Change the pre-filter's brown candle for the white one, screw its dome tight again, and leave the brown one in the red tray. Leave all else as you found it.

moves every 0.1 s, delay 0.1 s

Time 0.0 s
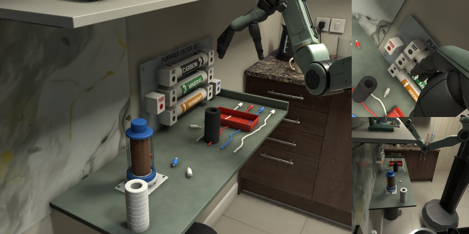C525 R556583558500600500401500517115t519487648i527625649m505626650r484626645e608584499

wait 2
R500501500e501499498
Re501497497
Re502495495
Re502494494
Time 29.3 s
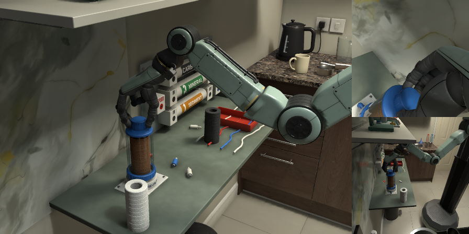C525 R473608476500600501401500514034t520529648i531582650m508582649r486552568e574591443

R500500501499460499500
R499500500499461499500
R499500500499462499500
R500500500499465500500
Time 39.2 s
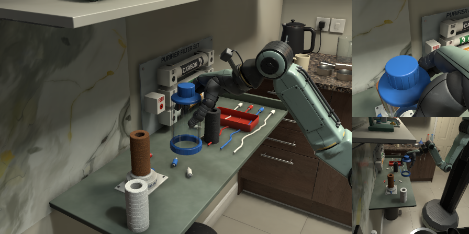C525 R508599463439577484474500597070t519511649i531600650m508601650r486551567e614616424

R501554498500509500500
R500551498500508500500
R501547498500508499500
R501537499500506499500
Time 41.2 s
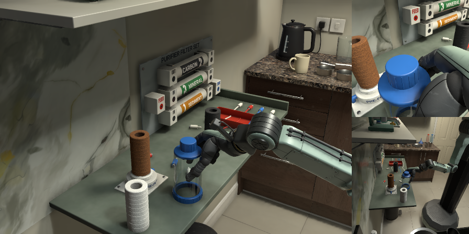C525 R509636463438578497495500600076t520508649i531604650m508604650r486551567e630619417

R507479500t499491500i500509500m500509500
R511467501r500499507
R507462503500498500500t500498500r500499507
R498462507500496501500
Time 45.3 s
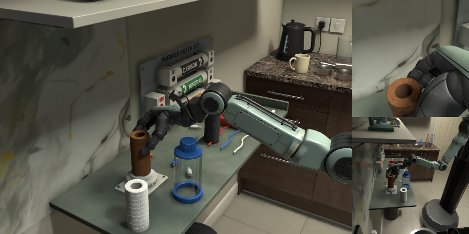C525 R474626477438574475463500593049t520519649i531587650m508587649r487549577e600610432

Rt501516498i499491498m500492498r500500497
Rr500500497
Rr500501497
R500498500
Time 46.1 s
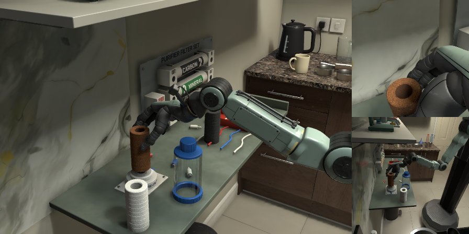C525 R475620477437574476465500594049t519519649i531586650m508586649r487550570e600610432

R509457510500507500500
R516463518500508499500r500501499
R523474527500510499500
R529484535500511500500
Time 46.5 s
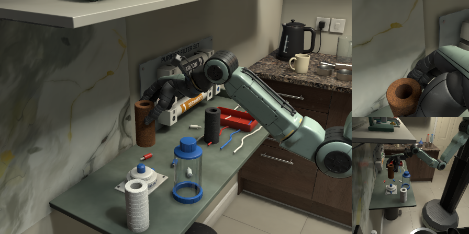C525 R480603484435574484476500597049t519519649i531586650m508586649r487551567e595608434

R532493538500511500500
R534498540500511500500
R533500540500511499500
R533501540500511499500
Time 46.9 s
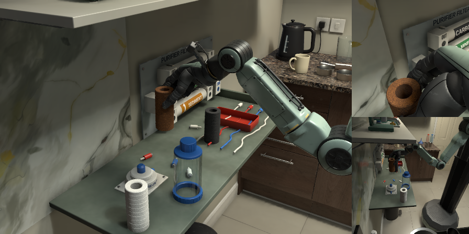C525 R494600501433574495492500600049t519519649i531586650m508586649r487551567e599608438

R533500540500511500500
R533500540500511500500
R533499540500511499500
R533500540500511499500
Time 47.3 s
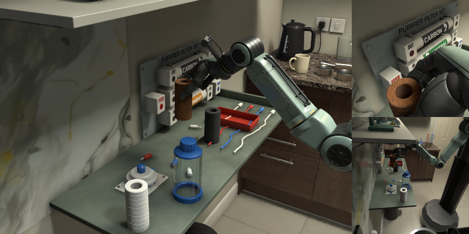C525 R508600520433574505509501600049t519519649i531586650m508586649r487551567e603609442

R533500540501511500500
R533500540501512500500
R533499539500512499500
R532499539500511499500
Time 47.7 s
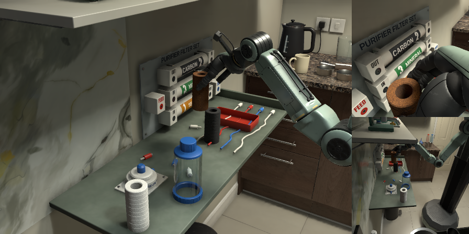C525 R523600538436575517526501597049t519519649i531586650m508586649r487551567e606608447

R532500540500511499500
R533500540501511500500
R533499540501511500500
R533500539500512499500
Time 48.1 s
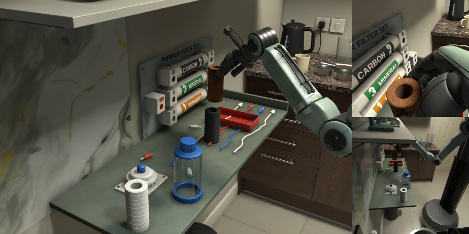C525 R538600557439575527541500591049t519519649i531586650m508586649r487551567e607606454

R532503539500512499500
R531509538500511500500
R527517534501511500500t503517498m499492498
R523528528501511499500
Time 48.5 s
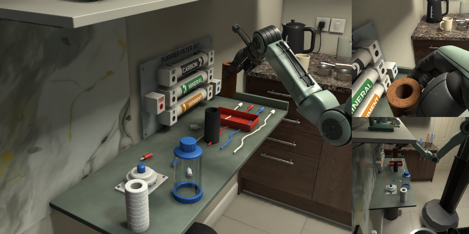C525 R552603575445575536556501583049t519519649i531586650m508586649r487551567e609603462

R516538519500509499500
R509542511500507500500
R504536505501505500500
R501525500
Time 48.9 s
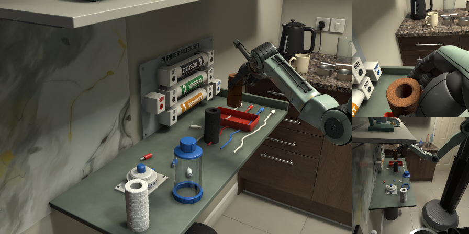C525 R558619583450576543566500575048t520518649i530586650m507586649r487551567e611603463

R500512498t500517498
R500503499
hold
hold
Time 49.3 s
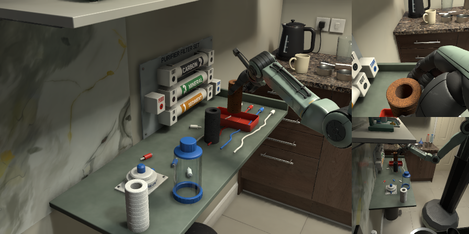C525 R559624583451575544567500575049t520518649i530586650m507586649r487551567e611604461

R499506500
R499513499
R500519499
R500520500
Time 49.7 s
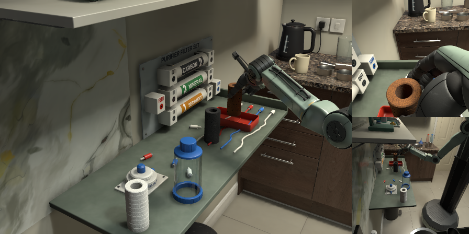C525 R558628583451575544566500575049t519518649i530586650m507586649r487551567e612605461

R501517500
R501512499
R500509499
R500507499
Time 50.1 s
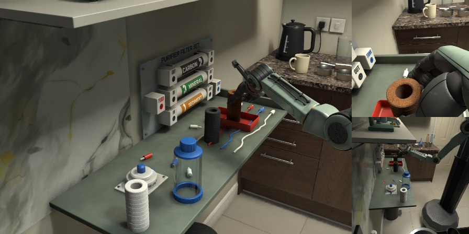C525 R558635583451575544567500575049t519518649i530586650m507586649r487551567e612605460

hold
R500502500
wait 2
R500501500t500513498i500494499m500495498
R500499500t500504500i500498500m500498500
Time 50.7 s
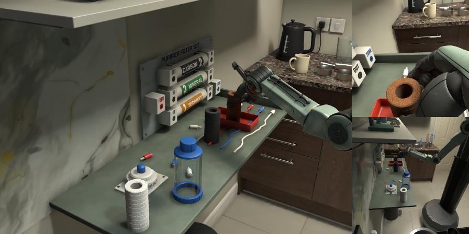C525 R558636583451575544567500575049t520518649i531586650m508586649r487551567e612605459

R500499500500499500500t500499500i500501500m500501500
hold
Ri500501500m500501500
R500498499t500499500i500501500m500501500
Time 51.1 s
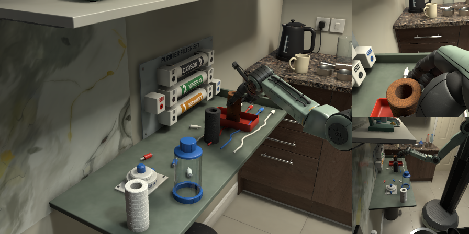C525 R558636583451575544566500575052t520516649i531588650m508587650r487551567e612606459

R502493498500501500500t500497500i500503500m500503500
R504486496t500494500i500508500m500508500r500499503
R507473493t500493500i500511500m500511500r500499506
R510461491t500492500i500512500m500512500r500499506
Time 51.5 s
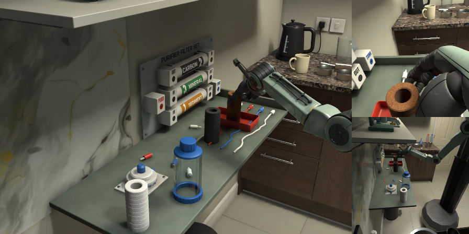C525 R560631582451575544567500575062t520512649i531594650m508594650r487551569e613606459

R511454488t500493500i500510500m500511500r500499507
R510453484t500496500r500499506
R503457476499498500500t500499500i500503500r500499505
R494462469499496500500
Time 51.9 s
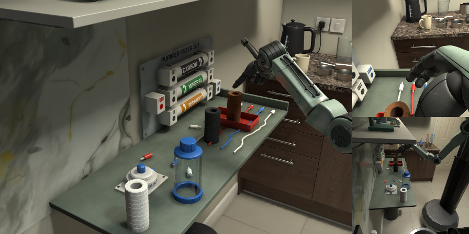C525 R564611576451575544566500575082t520505649i531606650m508606650r487549578e614607458

R485471463500494499500
R478478459500493499500
R475483457499492500500
R475485457499492500500
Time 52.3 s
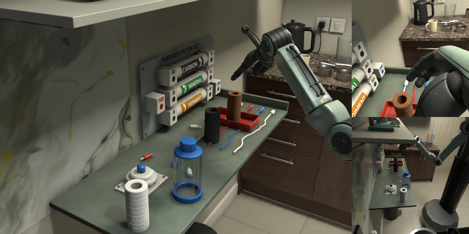C525 R557599559448575540560499580082t520505649i531606650m508607650r487549580e612608453

R475485457500492500500
R474485457500492500500
R474486456499492500500
R474487456499491500500
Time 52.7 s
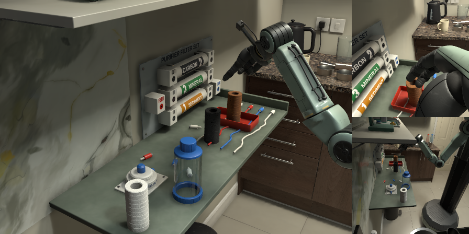C525 R546592539443575533550499587082t520505649i531606650m508607650r487549580e610610446

R473490456499491500500
R473492456499492500500
R473495455500492500500
R473498454500491500500
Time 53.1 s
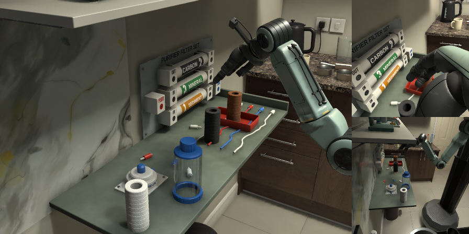C525 R535588520440576526539499592082t520505649i531606650m508607650r487549580e607611441

R473500455499491500500
R474502455499492500500
R474506456500492500500
R474509456500491500500
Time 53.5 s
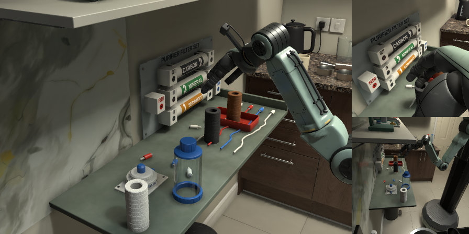C525 R523589499438576519528499596082t520505649i531606650m508607650r487549580e605612433

R474512456499492500500
R474514457499492500500
R475517458499492500500
R476519459499492500500
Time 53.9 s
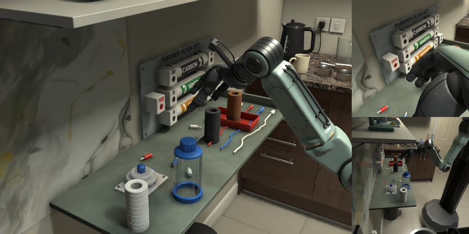C525 R511594479436576511516499599082t520505649i531606650m508607650r487549580e606613426

R476520460500492501500
R476522460500492501500
R477523460499493500500
R477522460499493500500
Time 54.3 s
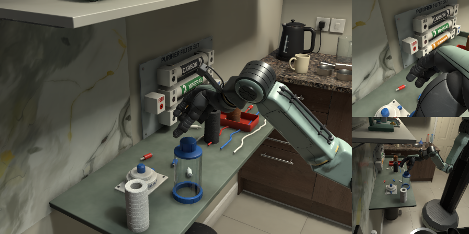C525 R501604461435576504505499600082t520505649i531606650m508607650r487549580e608615420

R476522460500492500500
R476522461500492500500
R477521462499493500500
R479520464499493500500
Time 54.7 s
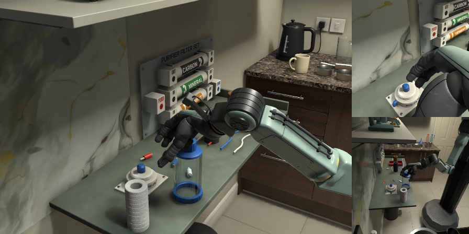C525 R490614443435576497495499600082t520505649i531606650m508607650r487549580e608615415

R484515472500495501500
R489510482500496501500
R495505492
R499501498
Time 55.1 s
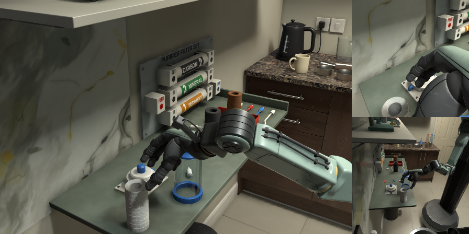C525 R484620431435576493488499599082t520505649i531606650m508607650r487549580e607614413

hold
hold
R496509500t500502500i500497500m500497500
R492519500t500504500i500495500m500495500
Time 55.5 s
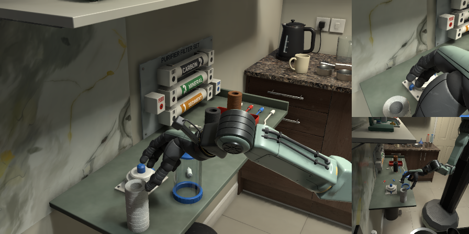C525 R484620431435576492487499599082t520505649i531606650m508607650r487549580e607614413

R488527501499500500500i500495500
R487531501t500504500i500495500m500495500
R489527500t500503500i500495500m500495500
R492520500500501500500t500503500i500495500m500495500
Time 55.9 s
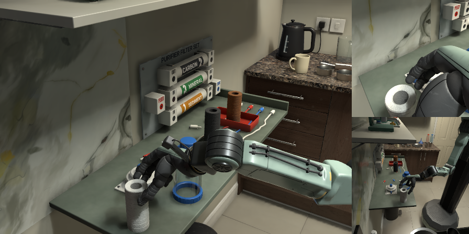C525 R479633431436576491487500599071t520510649i531599650m508600650r487549580e606614413

R495510500t500504500i500495500m501495500
Rt500504500i500495500m501495500
Rt500504500i500495500m500495500
R501500500t500504500i500495500m500495500
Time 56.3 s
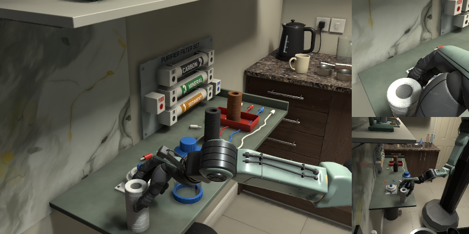C525 R477636431435576492488500599060t520514649i531593650m508594650r487549580e605613413

Rt500504500i500495500m500495500
Rt500505500i500495500m500495500
Rt500505500i500495500m500495500
Rt500500499i499500500m500495500
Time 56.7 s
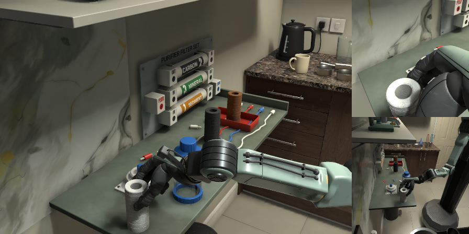C525 R477637431435576492488500599051t520518649i531588650m508588650r487549580e605613413

Rt500506499i499497499m500498499r500500499
Rt500513499i499495499m500497499r500500496
Rt501518498i500492499m500495498
Rm500494498r500500496
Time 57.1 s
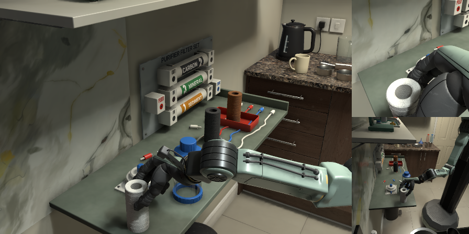C525 R477637431435576492488500599049t519519649i530587650m508587650r487549577e605613413

Rt501517497i499490498m499491497r500500497
Rm499491498r500500497
Rr500501497
hold
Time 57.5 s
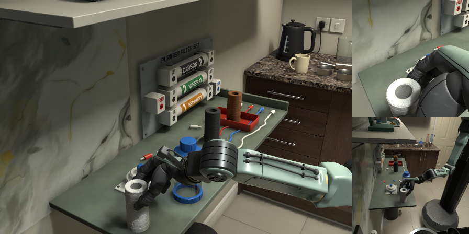C525 R477637431435576492488500599048t519519649i530587650m508586650r487549573e605613413

R500499500r500501497
R500492500
R500483500500499500500t501517498r500501497
R500470501
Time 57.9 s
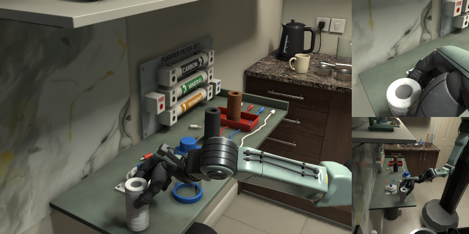C525 R477634431435576492488500599048t519519649i530586650m508586650r487550569e605613413

R500460503
R499459510500499500500
R499465519500498499500
R499476532500498499500
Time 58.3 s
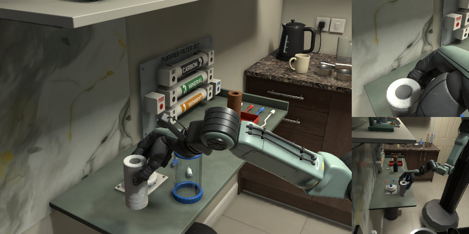C525 R477618434436576491486500599048t519519649i530586650m508586650r487551568e601612413

R498484542500498500500
R498493548500498500500
R498497551500498500500
R498500551501498500500
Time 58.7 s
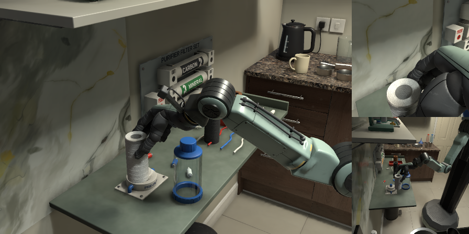C525 R476612453437577488483501599048t519519649i530586650m508586650r487551568e597610419

R498500549501498500500
R499501542
R499502533500499500500
R499508520
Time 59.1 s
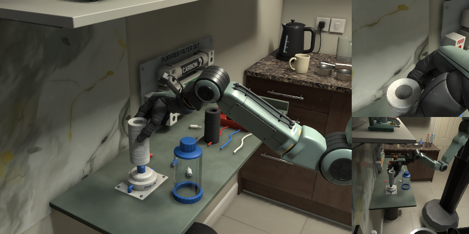C525 R475612473438577487480501598048t519519649i530586650m508586650r487551568e595608428

R500511509
R500508502
hold
hold
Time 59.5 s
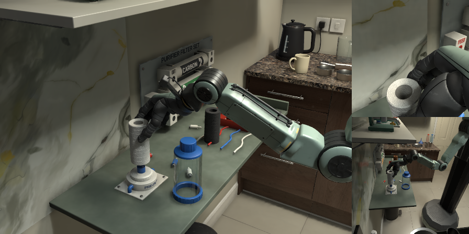C525 R474616477438577486479501598048t519519649i530586650m508586650r487551568e595608430

hold
R500505500
R500510500
R501512500
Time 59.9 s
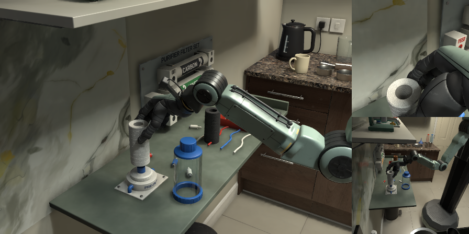C525 R474618477438577487480501598048t519519649i530586650m508586650r487551568e595608430

R500511501
R500511501
R500511500
R500510499
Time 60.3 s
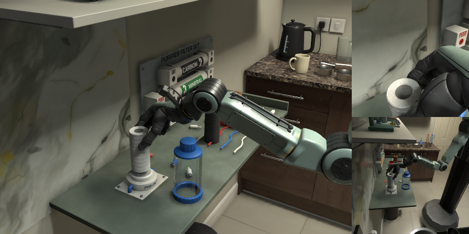C525 R475623478438577487480501598048t519519649i530586650m508586650r487551568e597609430

R500509499
R500506500
hold
R501502500500500499500
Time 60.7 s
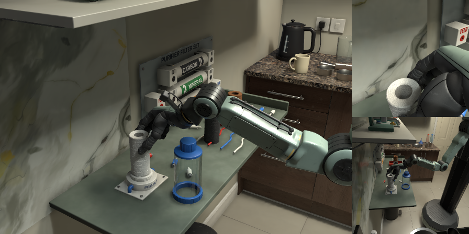C525 R474625477437577487480500598048t520519649i530586650m508586650r487551568e598610429

hold
hold
R500501500t500513498i500494499m500494498r500501500
R500500500500499500500t500504500i500498500m500498500r500501500
Rt500499500i500501500m500501500r500499500
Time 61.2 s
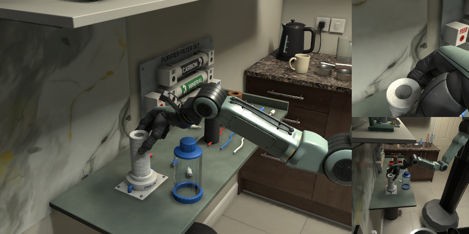C525 R475625477438577487480500598048t520519649i531586650m508586650r487551568e598610429

Rr500499500
R500500500i500501500m500501500
R501499500t500499500i500501500m500501500
R504495501t500497500i500503500m500503500
R508489502500501500500t500494500i500508500m500508500r500499503
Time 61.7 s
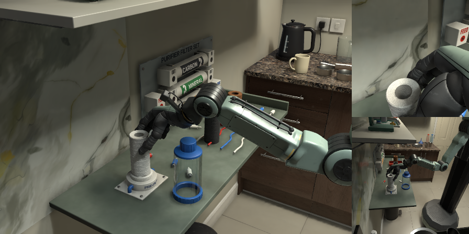C525 R475625477438577486479500598052t520517649i531588650m508588650r487551568e598610429

R517480502t500493500i500511500m500512500r500499506
R525472501500501500500t500492500i500512500m500512500r500499506
R532469496500502500500t500491500i500511500m500511500r500499507
R536471490500503499500t500490500i500510500m500511500r500499506
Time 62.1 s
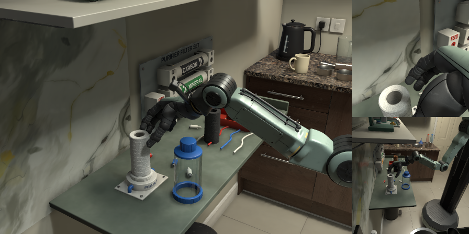C525 R482617478437577487480500598072t520509649i531600650m508600650r487550573e601611429

R538473485500504500500t500490500i500510500m500511500
R540478483500505500500t500490500i500510500m500511500
R543487482500505500500t500493500i500508500m500508500r500500501
R544496481499505500500t500497500
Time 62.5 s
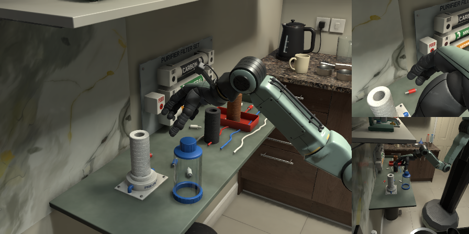C525 R499605473436577491486500599099t519496649i531614650m508614650r487549579e609614425

R543504482499505499500t500501500
R539510484500505499500
R530511488500503500500
R519508492500502500500
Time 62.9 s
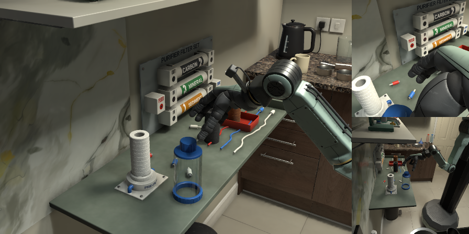C525 R517606465436577496494500600105t520494649i531618650m508618650r487548580e624618419

R509504496
hold
hold
hold
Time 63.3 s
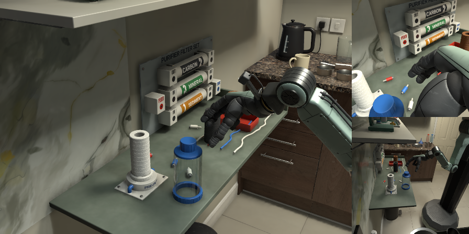C525 R523608463436577498496500600105t519494649i531618650m508618650r487548580e630619417

R495511500t500501500i500499500m500499500
R490523500t500504500i500496500m500496500
R485531499
R482536499t500504500i500496500m500496500
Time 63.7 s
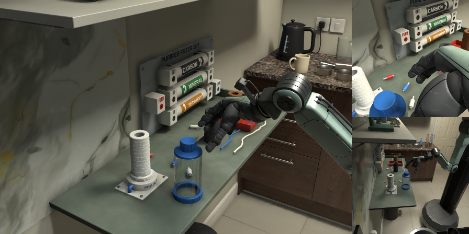C525 R520613463436577497496500600102t520496649i531616650m508617650r487548580e631619417

R481539499t500503500i500496500m500496500
R482538499t500503500m500496500
R485531499t500503500i500496500m500496500
R489523499t500503500i500496500m500496500
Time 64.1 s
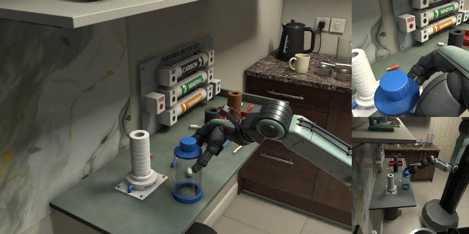C525 R512629463436577497496500600092t520501649i531611650m508612650r487548580e632619417

R494513500t500503500m500495500
R498504500t500503500i500496500m500495500
Rt500503500i500496500m500495500
Rt500503500i500496500m500495500
